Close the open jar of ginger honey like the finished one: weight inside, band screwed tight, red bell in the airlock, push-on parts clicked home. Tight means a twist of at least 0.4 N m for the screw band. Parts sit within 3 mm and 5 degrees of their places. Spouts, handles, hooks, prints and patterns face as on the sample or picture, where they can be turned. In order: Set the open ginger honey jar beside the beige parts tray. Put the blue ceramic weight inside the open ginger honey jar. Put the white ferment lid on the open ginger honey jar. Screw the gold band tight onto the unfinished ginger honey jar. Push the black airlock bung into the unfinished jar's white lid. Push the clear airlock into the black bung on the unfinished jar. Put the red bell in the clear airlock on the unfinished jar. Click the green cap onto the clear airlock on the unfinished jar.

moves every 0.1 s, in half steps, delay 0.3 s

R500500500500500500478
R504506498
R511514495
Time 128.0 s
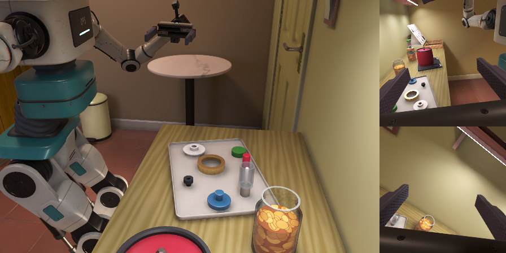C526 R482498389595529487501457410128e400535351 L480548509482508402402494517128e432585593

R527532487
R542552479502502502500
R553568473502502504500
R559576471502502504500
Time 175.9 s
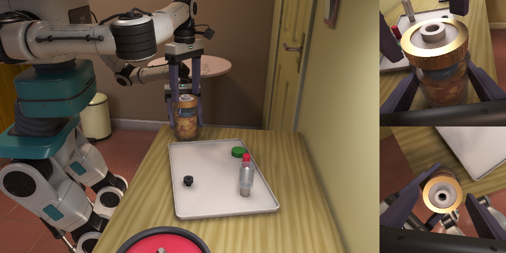C526 R496586480501600500437501423089e471528410 L497612474510547412401500489083e430596575

R504534405495476489500
R504542403495478489469e455518409
R504542403495478489500e447516410
R504540403495476489500
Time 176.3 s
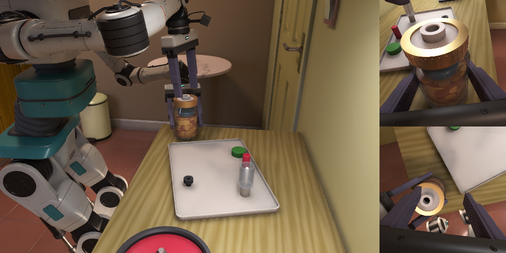C526 R497581467512599497451503413070e467525398 L497612474510547412401500489083e430596575

R504540403495476489500
R502542403494478487500
R504544405494478487500
R505546407495476489500
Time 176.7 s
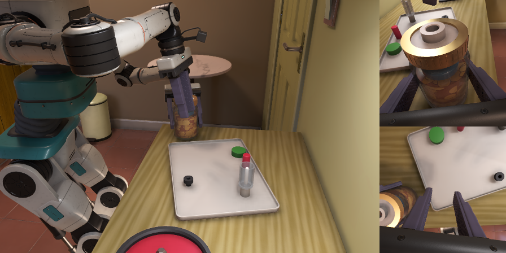C526 R498589449520598496465504406041e456529379 L497612474510547412401500489083e430597575

R505546409497476488500
R504542415497480488500
R503538425495482489500
R502528447495486493500
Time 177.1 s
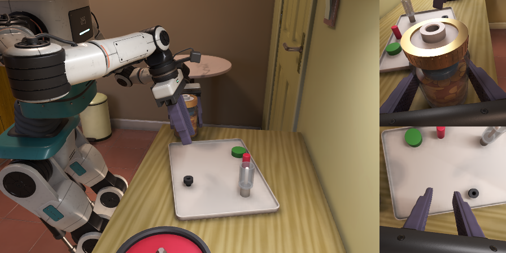C526 R499600425532595498485502401039e438534363 L497612474510547412401500489083e430597575

R502516468497492494500
R500508486
hold
R500500500
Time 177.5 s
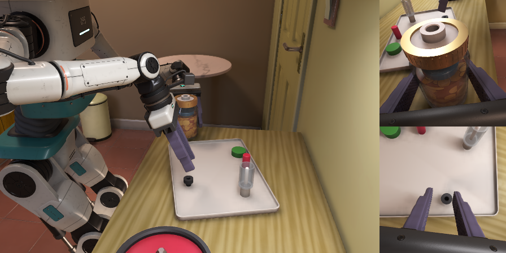C526 R500608410539592500499500400039e422536355 L497612474510547412401500489083e430597575

hold
R500502500
R500508500
R502516500
R502528500
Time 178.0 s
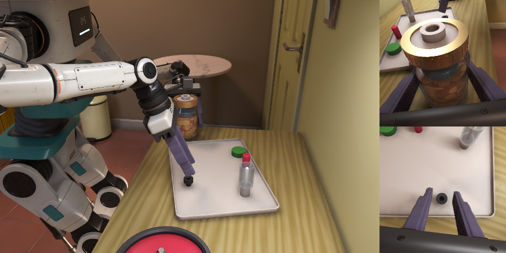C526 R500609408540592500500500400039e420537355 L497612474510547412401500489083e430597575

R500534500
R500530500
R500520500
R500510500
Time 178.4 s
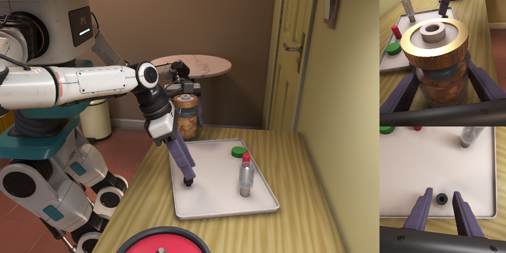C526 R500612408540592500500500400039e421537355 L497612474510547412401500489083e430597575

hold
hold
R500500498500500500461
hold
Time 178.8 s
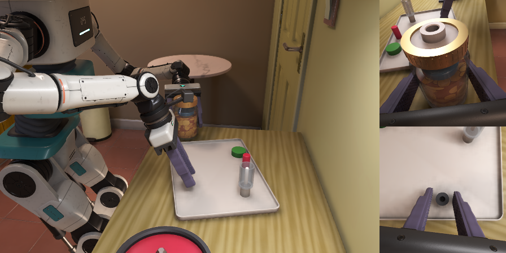C526 R500617408540592500500500400039e422539355 L497612474510547412401500489083e430597575

R500500500
hold
hold
hold
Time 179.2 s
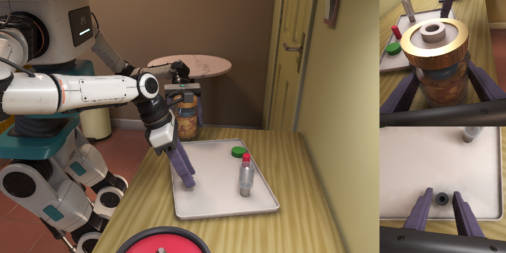C526 R500617408540592500500500400039e421539355 L497612474510547412401500489083e430597575

R500498500
R500488500500498500500
R500472504
R499454522500492502500e508482501
R499440544500486500500
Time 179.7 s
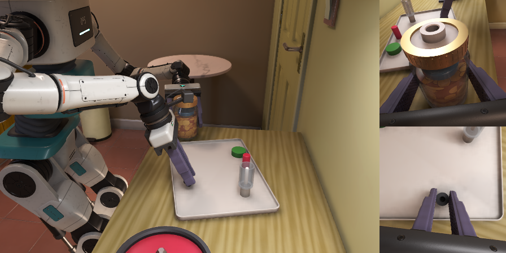C526 R500617408540592500500500400023e421539355 L497612474510547412401500489083e430597575

R498436569500484500500
R499440587500484500500
R498444595500484500500
R498444597500482502500
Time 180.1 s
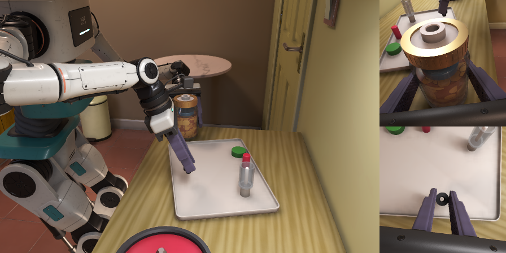C526 R500608412540592502506500400023e423536356 L497612474510547412401500489083e430597575

R498442597502482502500e566474542
R498444597502482500500
R496448597500482500500
R496452599500482500500
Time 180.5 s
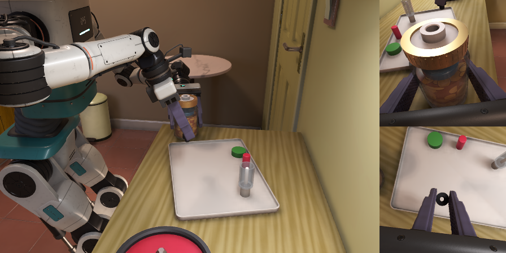C526 R499595432539592507519500402023e436533362 L497612474510547412401500489083e430597575

R499460603500482500500
R497470605502482500500
R496482601502484500500e551484572
R497492591502486500500e543486571
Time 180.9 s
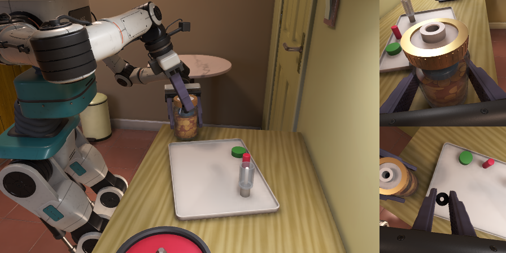C526 R499583454537592512532500405023e451528374 L497612474510547412401500489083e430597575

R498498567500490498500e528490549
R499500540502494498500
R500500518502496500500
hold
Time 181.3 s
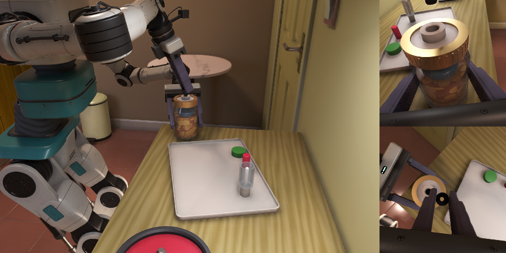C526 R498579475535592517543500410023e463524390 L497612474510547412401500489083e430596575

hold
hold
R498508502
R499516504
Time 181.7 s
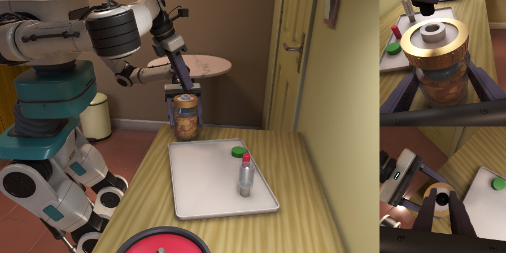C526 R498579481535592518546500411023e465524394 L497612474510547412401500489083e430597575

R498520502
R500520500
R500522500
R500522500
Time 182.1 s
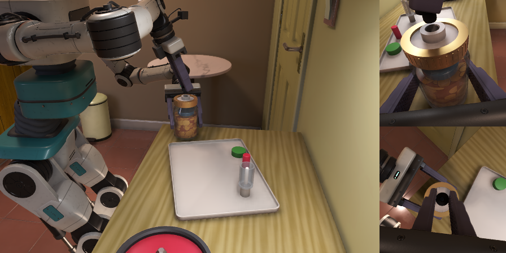C526 R498581481535592518546500411023e465524394 L497612474510547412401500489083e430597575

R500520500
R500520500
R500526500
R500532498
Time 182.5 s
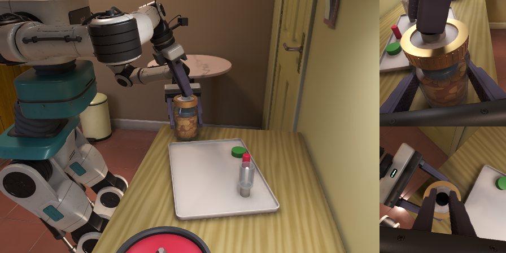C526 R498585481536592519546500411023e465527394 L497612474510547412401500489083e430597575

R500532498
hold
hold
R500524498
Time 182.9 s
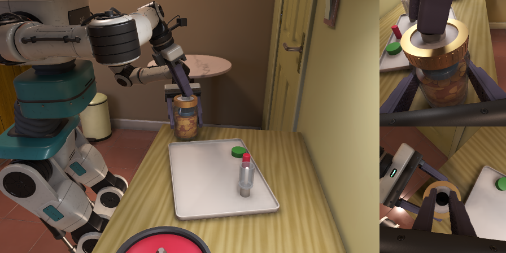C526 R498585481537591519546500411023e465527394 L497612474510547412401500489083e430597575

R500514498
R500506500
R500498500498500502519
R500496500
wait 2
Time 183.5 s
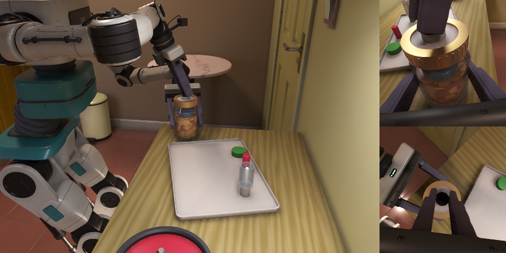C526 R498585481536592518546500411023e465527394 L497612474510547412401500489083e430597575

hold
hold
R500498500
R500486500500502500500
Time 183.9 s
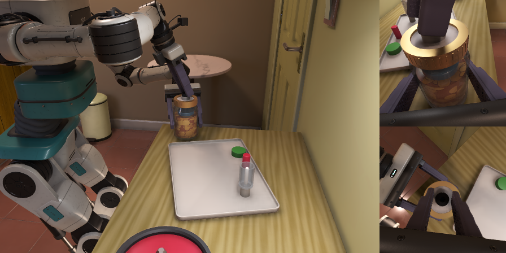C526 R498585481536592518546500411042e465527395 L497612474510547412401500489083e430597575

R501474496500504500511
R511468472500506500500
R523468445500512500500
R537476421502514498500
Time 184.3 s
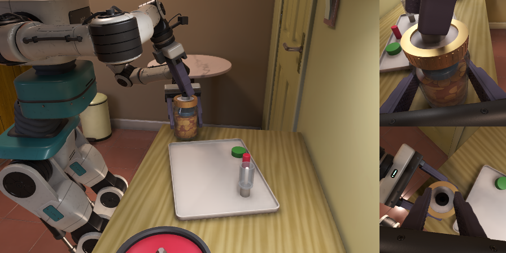C526 R498583481535592518545500411042e465526395 L497612474510547412401500489083e430597575

R541488406502516498500
R544494398500516498500e456500439
R546496398500516498500
R546498398500516498500
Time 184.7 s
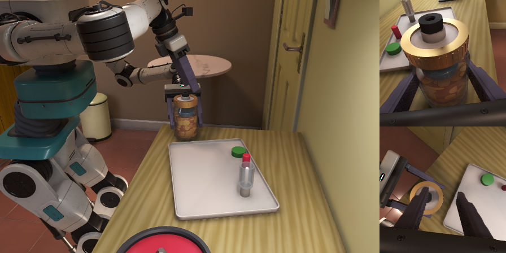C526 R501577473537592516540500408053e461524387 L497612474510547412401500489083e430597575

R544502396500516498500
R544510398500516498500
R544516400500516498500
R544524400498516498500
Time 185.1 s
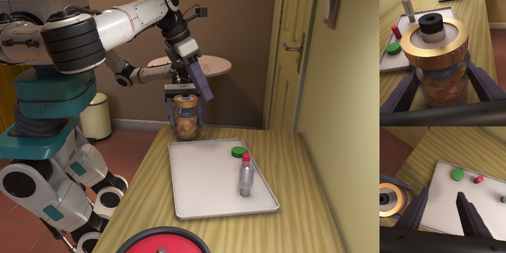C526 R512576449540591512527500404053e451526374 L497612474510547412401500489083e430597575

R542530400498516498500
R543536404500516498500e475512481
R541542408500516498500e478512485
R536546415500514498500e485510490
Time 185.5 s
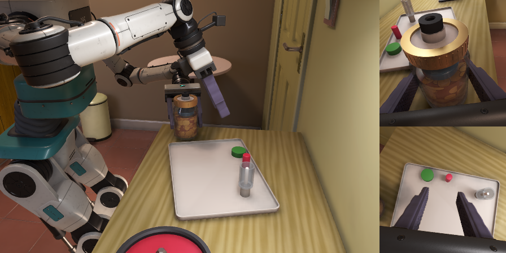C526 R520578429542591508517500401053e443529367 L497612474510547412401500489083e430597575

R531542426500514498500
R524530447500510498500
R514520468500506498500
R506510485
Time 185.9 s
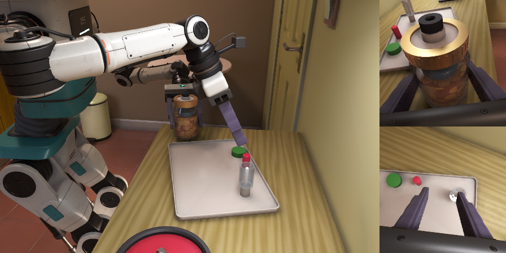C526 R530588406543590502504500400053e438532363 L497612474510547412401500489083e430597575

hold
hold
R500498500
R500500500
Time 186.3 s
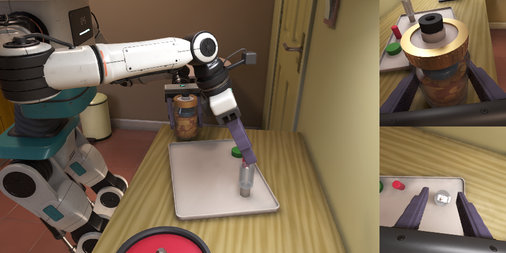C526 R534593398544590500499500400053e437533363 L497612474510547412401500489083e430597575

R500508500
R502520500
R502536500
R502548500
R500550500
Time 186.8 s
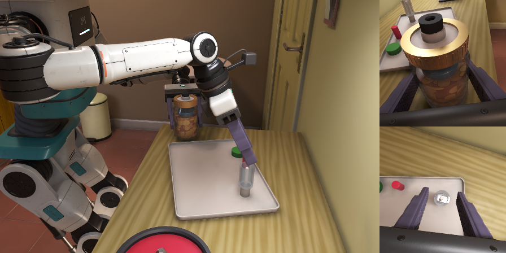C526 R534594398544590500499500400053e437534363 L497612474510547412401500489083e430597575

R500546500
R500534500
R500524500
hold
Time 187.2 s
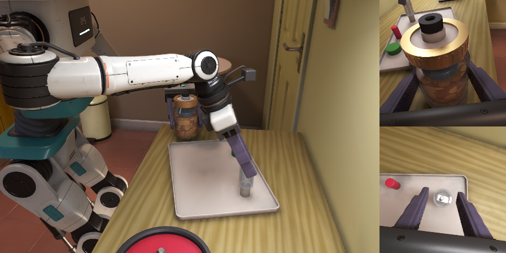C526 R534603398544590500499500400053e438537363 L497612474510547412401500489083e430597575

hold
R500500500
R500500500500500500460
R498500500500500500460
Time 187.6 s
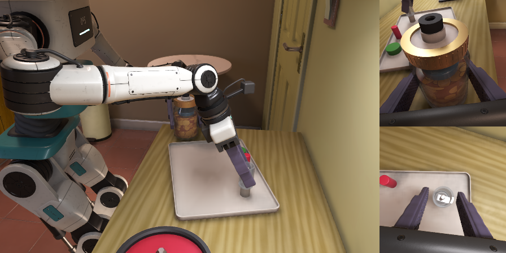C526 R534608398544590500499500400053e438538363 L497612474510547412401500489083e430597575

R498500500500500500460
R500500500
hold
R500500500500500500464
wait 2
